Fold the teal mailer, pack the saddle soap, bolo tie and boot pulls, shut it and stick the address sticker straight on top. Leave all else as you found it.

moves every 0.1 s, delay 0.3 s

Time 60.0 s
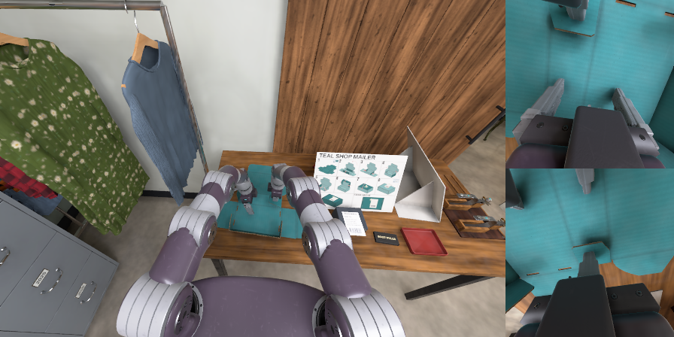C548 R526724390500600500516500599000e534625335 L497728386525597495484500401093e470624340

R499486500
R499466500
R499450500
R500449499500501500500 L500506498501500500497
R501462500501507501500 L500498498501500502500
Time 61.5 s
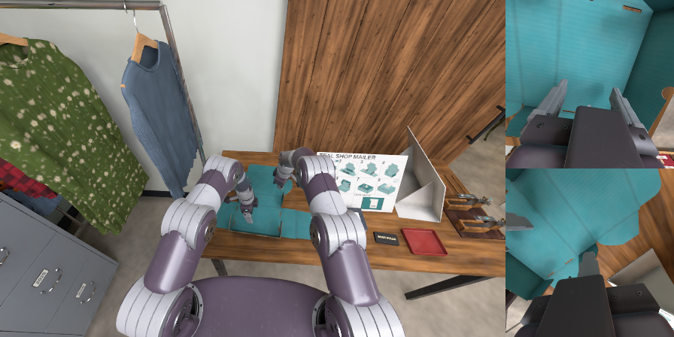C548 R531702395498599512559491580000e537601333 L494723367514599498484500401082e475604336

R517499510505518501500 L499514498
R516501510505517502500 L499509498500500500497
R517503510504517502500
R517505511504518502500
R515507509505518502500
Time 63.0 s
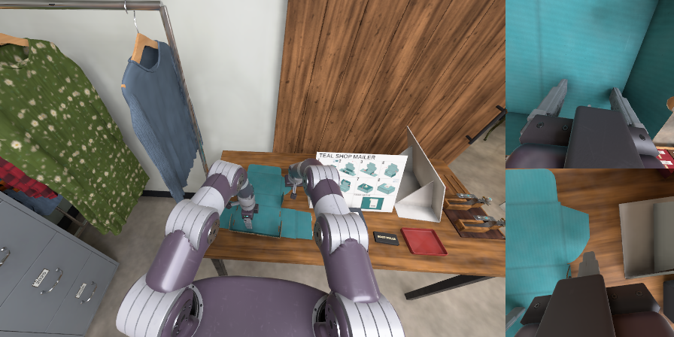C548 R550715404511594532599490493000e544612335 L494729365510600498484500401082e477609337

R499503499500500500500
hold
hold
hold
hold
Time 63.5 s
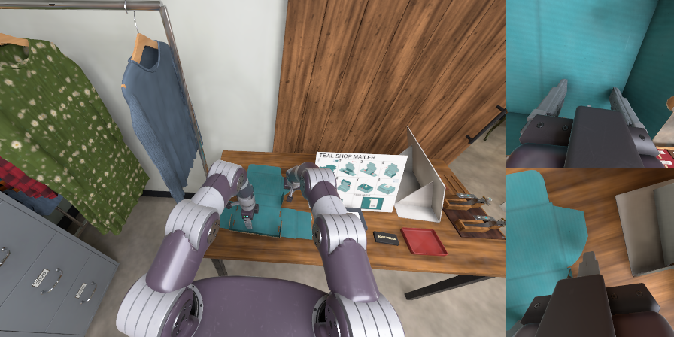C548 R550719403514593533598491484000e542615335 L494729365510600498484500401082e477609337

hold
R500500499
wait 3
R476498498
R456498495
R463495494
R484493493
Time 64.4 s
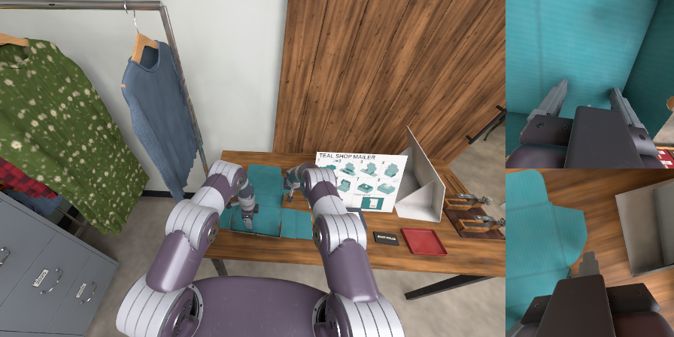C548 R549719403514593533598491484000e543615335 L494729366510600498484500401082e477609337

R497491490
R499490487
R497489485
R495489483
R495489480
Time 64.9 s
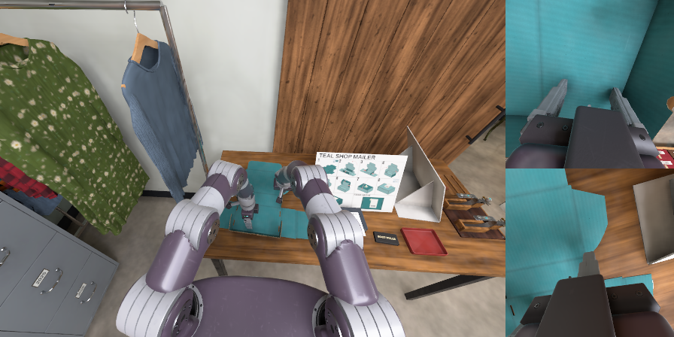C548 R537716400514593534598491484000e535611334 L494729365510600498484499401082e477609336

R496491477
R497496474
R497499474
R497502474
R497504474
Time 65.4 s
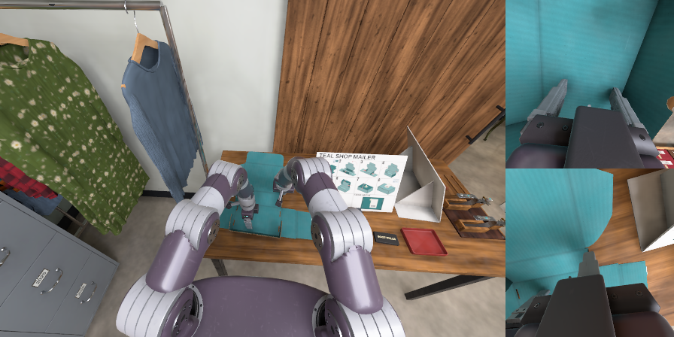C548 R535709392514593535598492484000e533600331 L494729365510600498484499401081e477609337

R496507475
R496509477 L500506499501500500503
R497511480 L499490499
R498512484 L499471498501500501505
R500510489 L499452500501500502500
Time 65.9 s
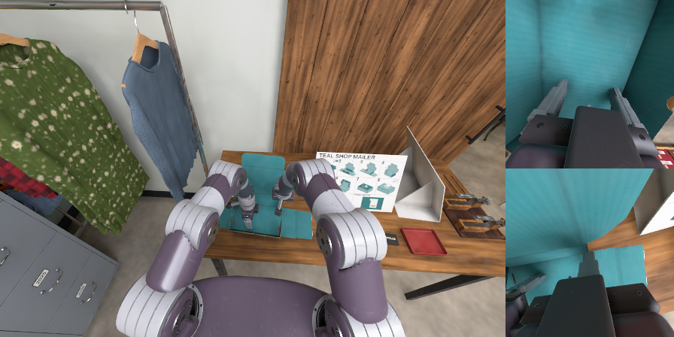C548 R534708381514593534598491484000e532596325 L494729366510600498484500401081e477610337

L496445498500500503503
L487447496500500503500
R501504501 L476454493500500503504
L462470490500500503500
L453488488
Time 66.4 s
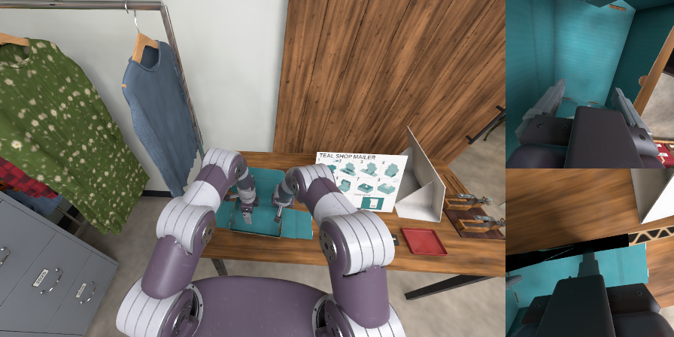C548 R533711374514593533598491484000e531597321 L493710365506600500484501401089e477594334

L456507490499500503500
L467520493500500504500
L482525498
L494524502500499502500
L500515509
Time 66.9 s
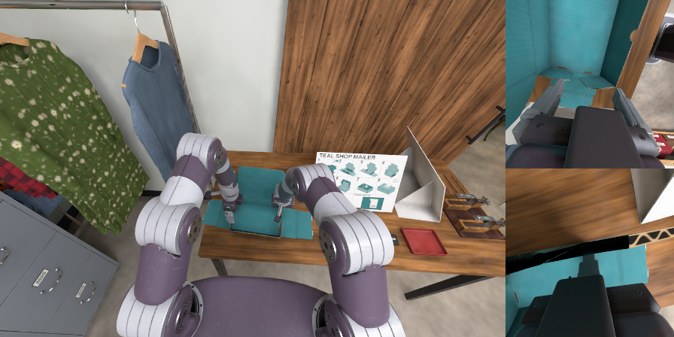C548 R533711374514593533598491484000e532597322 L473702361502600500483500401093e466581331

L503506515
L503502518
L503503517
L502504515
L502506512
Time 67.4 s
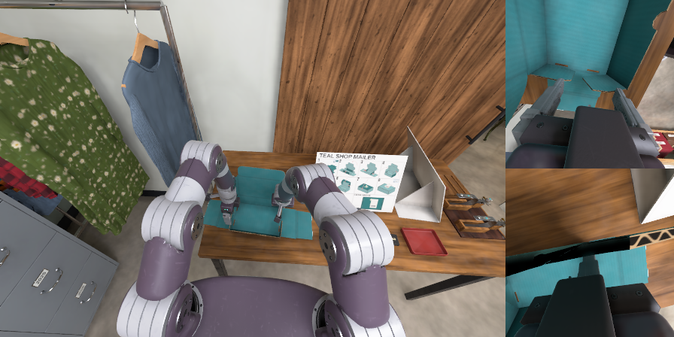C548 R533711374514593533598491484000e532596321 L471710365500600500484500401094e465589335

L502507509
L501508505
L501507502501500500497
L500507499
L500506498501500500489
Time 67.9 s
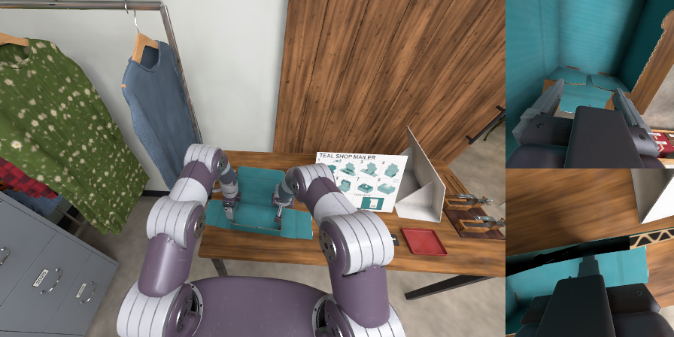C548 R533711374514593533598491484000e532597322 L472712372500600499484499401093e465594337

hold
hold
hold
R502497501
R503488500
R511482495499500500500
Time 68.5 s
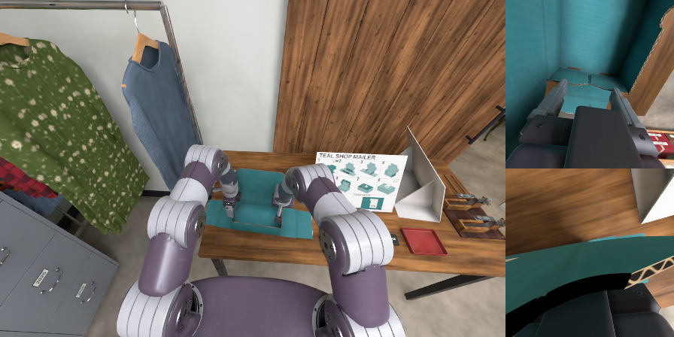C548 R533711374514593533598491484000e531597322 L472712372500600500484500401082e465595337

R525485487496501500500
R539492480494501500510 L500505498
R547499476493501500509
R551502475492501500514
R552505474491501500500
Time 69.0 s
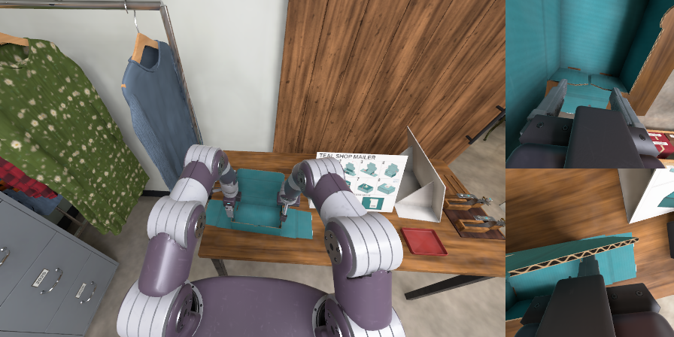C548 R540706371514595530598491484000e535591321 L472712372500600500484500401082e465595337

R552509476491501499513
R552513478492501499500
R549518483492501499514
R544525490492501499500
R532530496492501499506
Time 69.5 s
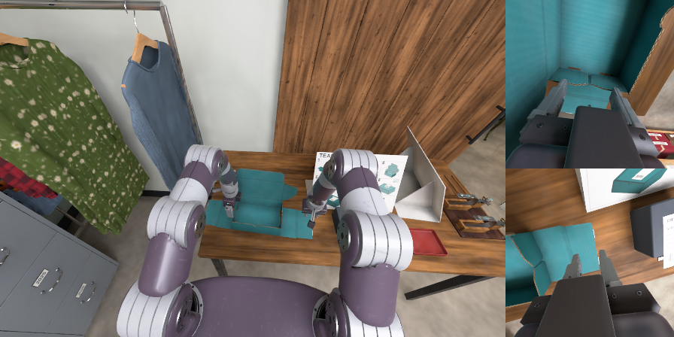C548 R566708358513598516598489484036e552586324 L472712372500600500484500401082e465595337

R517532499492501500500
R506528501493501500500
R499521501496501499500
R497516501
R497513500
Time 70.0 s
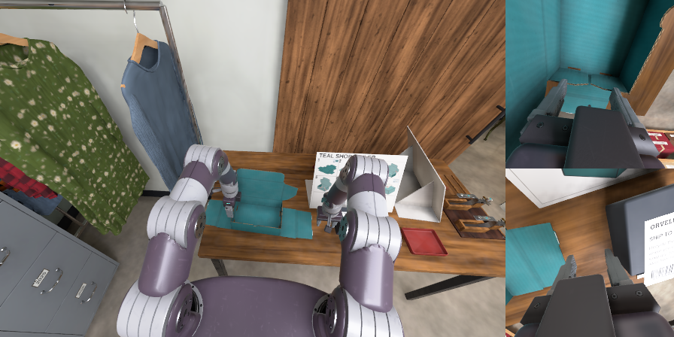C548 R582721354513599502598488484055e567598329 L472712372500600500484500401082e464595337

R499509500500500500500
R500507500
hold
hold
R494505502 L500507498
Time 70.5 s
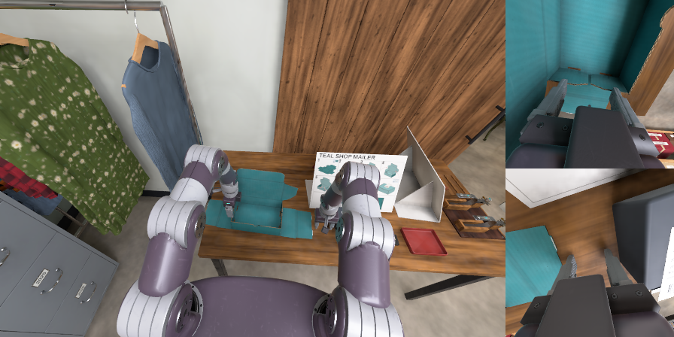C548 R581728355513599498598487484054e567606332 L472712372500600500484500401082e465595337

R488504504 L500508498
R485503505
R486503504
R490502502
R493501501
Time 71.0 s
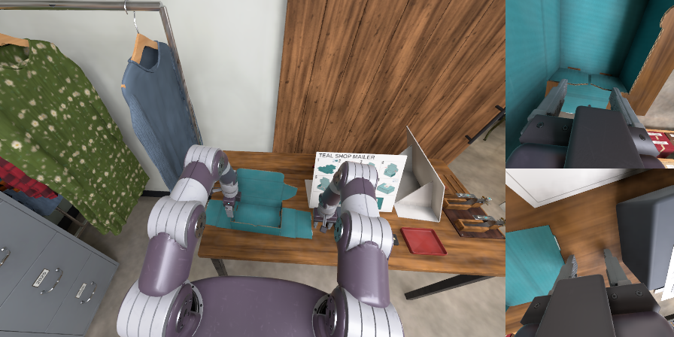C548 R579728356513599498598487484052e565606333 L471712373499600500484500401081e464595338

R495499500
R496496500
R495492500
R494488500
R492485501
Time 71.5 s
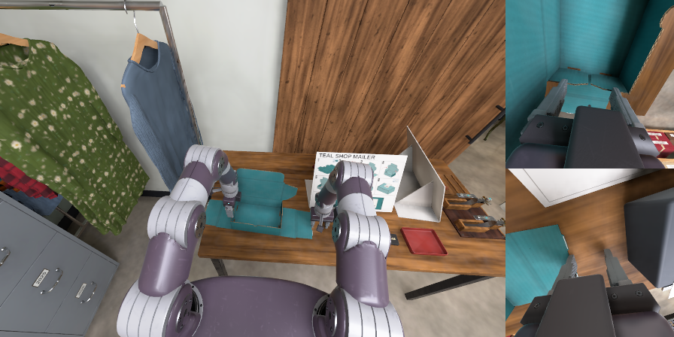C548 R576728356514599498598486484054e562606333 L471712372500600499484499401081e464595337

R490483501
R487482501
R488485501
R497498500
R507512498
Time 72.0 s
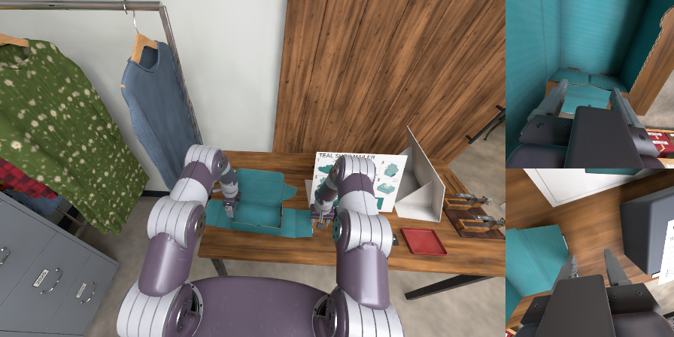C548 R575721356515599498598485484053e561600332 L471712372499600500484499401081e464595338

R511522498
R509524498
R504518499
R499510500
R494502501
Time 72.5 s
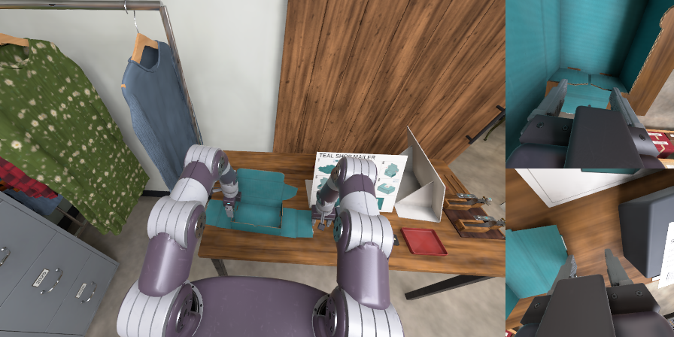C548 R577725356514599498598486484055e562602332 L472712372500600500484499401081e465595337

R491498501
R491493501
R491488501
R489484501
R486483501
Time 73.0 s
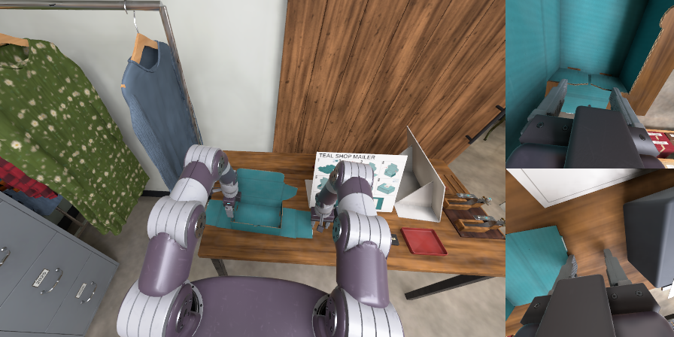C548 R577728356514599498598486484053e563606333 L472712372500600500484499401081e464595337

R485483501
R483485501
R480486502
R479488502
R477491502
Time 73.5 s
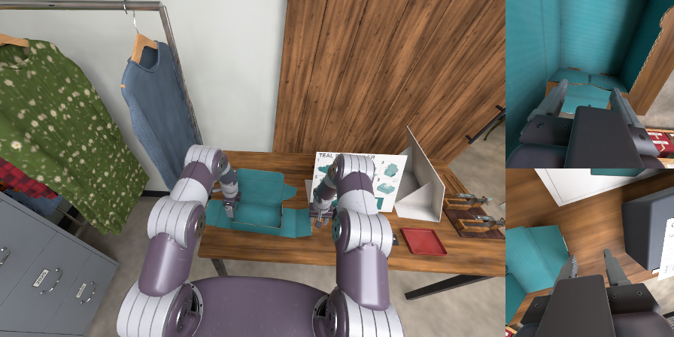C548 R573719357515599498598485484052e559598332 L471712372499600500484500401081e464595338

R477496502
R476504503
R476508504500500501500
R476501503501500505500
R476490503502500510500
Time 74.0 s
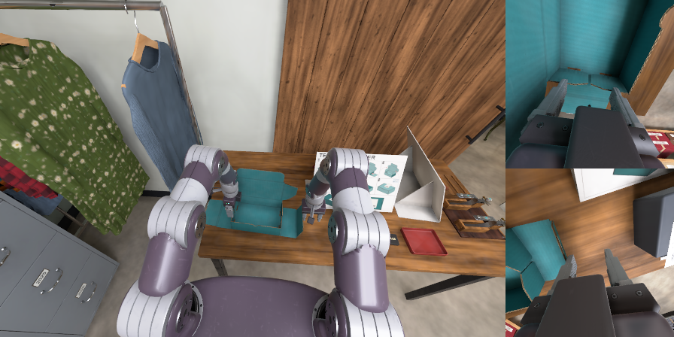C548 R563714358514599498598486484055e553593332 L472712372500600500484499401081e465595338

R475485503502500513500
R473486503502500513500
R470489505502500513500
R467494505502500514500
R466500506503500514500
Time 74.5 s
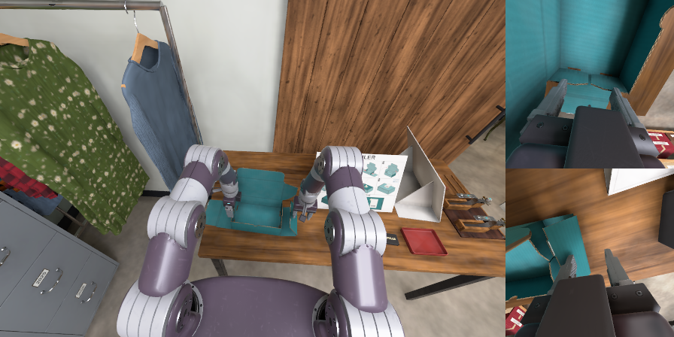C548 R552712360503600500599497484055e549591331 L472712372500600500484500401082e465595337

R468503506503500513500
R479503504501500509500
hold
hold
hold
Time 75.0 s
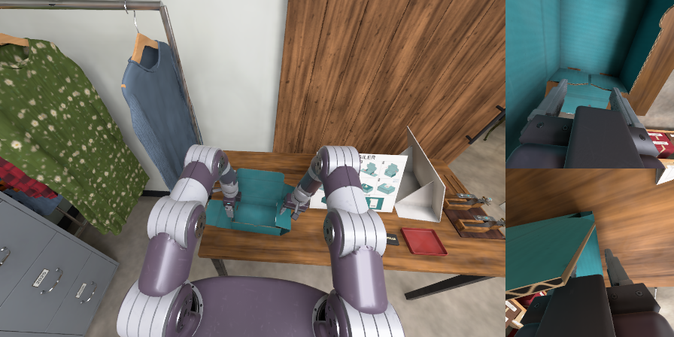C548 R535710363479598505596522484055e547590331 L472712372500600500484500401081e465595337

R487501503501499500497
R475503506501499499491
R478507505501500493500 L499508498
R489511503504501487485
R498514501508502487500
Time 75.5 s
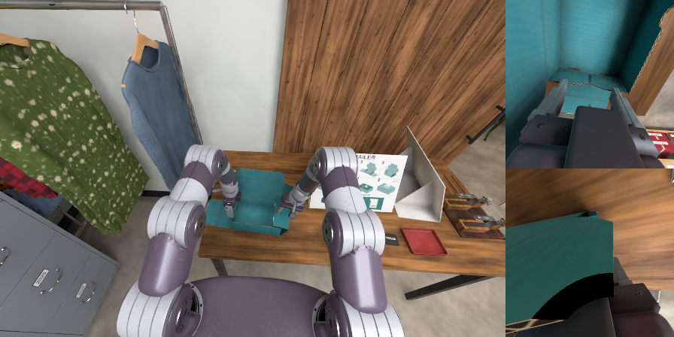C548 R531710364477597505596524485047e546591331 L472712372500600500484500401081e464595337

R502517500511502491495
R504518501512501493500
R504516502513501493500
R503513502514501494500
R503510502516501495500
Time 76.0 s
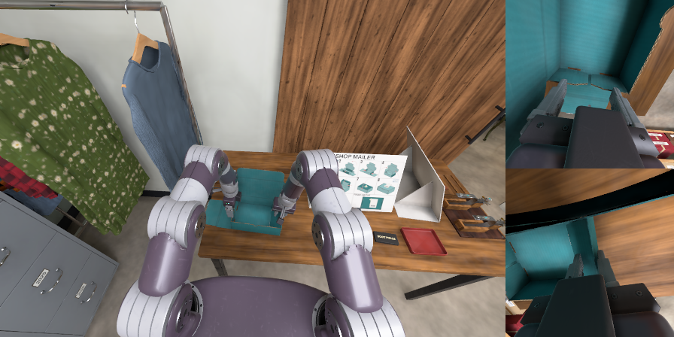C548 R528716365494598516598508484029e535594332 L472712373500600500484500401082e465595338

R504510502517500495490
R503509503517500495500
R501509504514501496490
R502509502508501496490
R502509502502500497490
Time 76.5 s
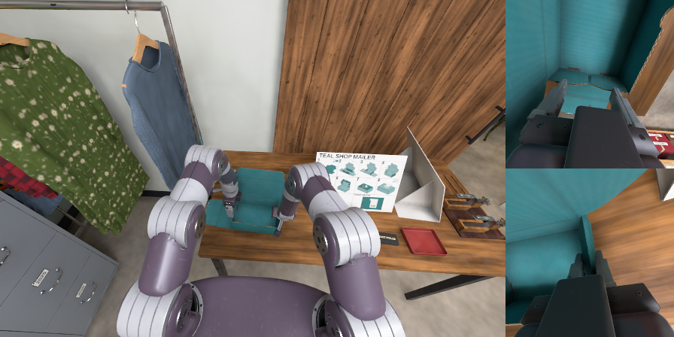C547 R530721367503590543599503485023e531601327 L472712373500600500484500401082e465595338

R501508501499500498491
R500507501499500499492
R500506501499500499492
R499506501499500499492
R499506501
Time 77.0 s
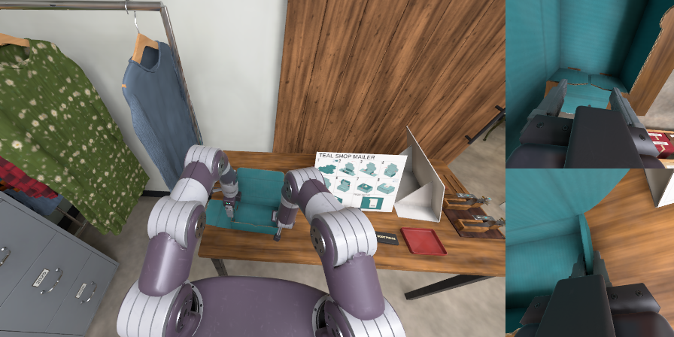C547 R530722367507585552599501485015e529605326 L472712373500600500484500401082e465595338

hold
hold
hold
hold
R498507501500500499507
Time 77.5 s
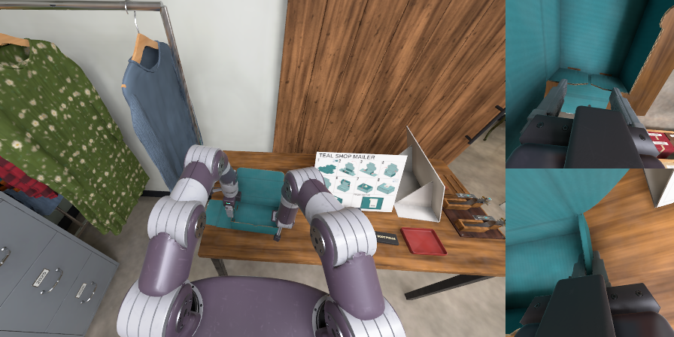C547 R530722367507585552599501485014e529605327 L472712373500600500484500401082e465595338

R498509501
R498512502
R498513501500500500507
R498512501
R498511501
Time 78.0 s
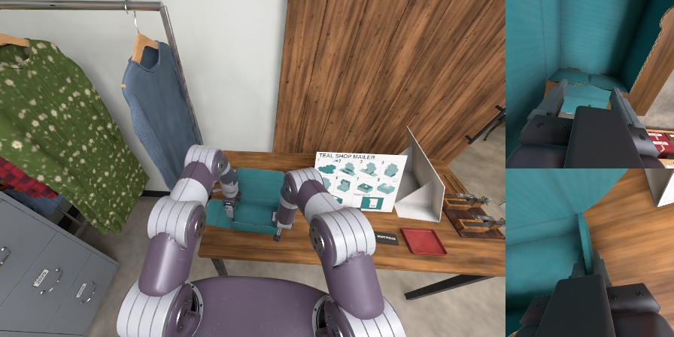C548 R530723367508585552599500485016e528605326 L472712373500600500484500401082e465595338

R498512501500500500500
R498512501
hold
hold
hold
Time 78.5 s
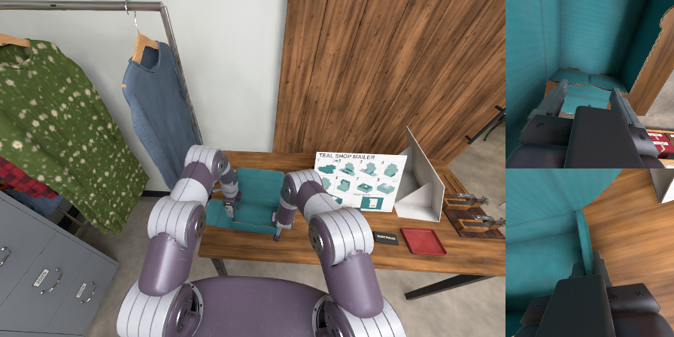C547 R530725368508586551599500485016e528607327 L472712373500600500484500401082e465595338

hold
R498511502502500499509
hold
hold
R498510502503500500509
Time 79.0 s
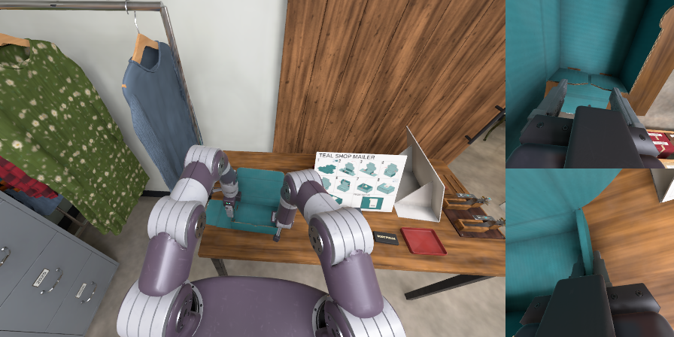C547 R530726368508586550599500484016e528607327 L472712373500600500484500401082e465595338

hold
R499509502502500499524 L499507498
L499500498
L499491498
R500509503504501497500 L499486499501498500500
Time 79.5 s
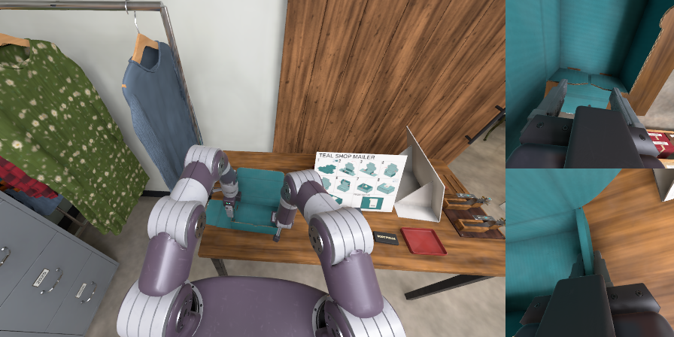C547 R530726367507587550599501485032e528608327 L472712373500600500484500401082e465595338

R501508502504501496500 L499484501501494500500
R503508502502501492500 L497484501501489501500
R505508501501501489500 L492482502501484501500
R504508501502501490500 L484485503501482501500
R502506502 L476490504501481501500
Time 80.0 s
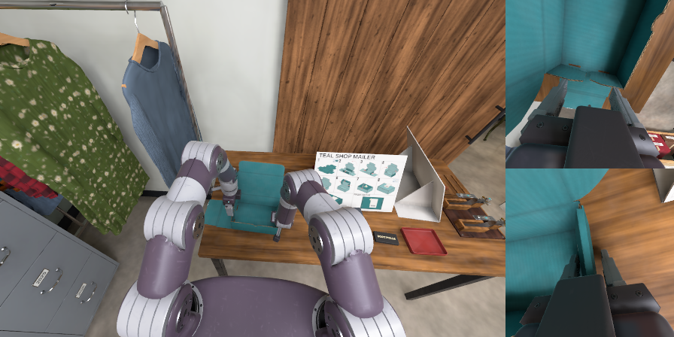C548 R530726367508587549599499486042e528607327 L472707372500600501490501401081e465591336

R498500503504502503500 L472495504501482501500
R494493503505502510500 L471498504501482501497
R496493502505501508500 L470499504501481501496
L471500503502482501500
L471501502502482502497
